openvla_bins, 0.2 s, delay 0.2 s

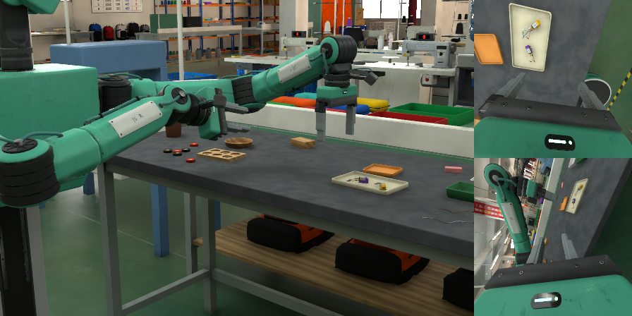R 15 -90 1429, 76 10 64, 13 94 -31, 36. L 251 -63 1539, 1 97 23, -71 17 -68, 110. Camera 458, -1 -97 -24

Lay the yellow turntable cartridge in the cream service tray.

done
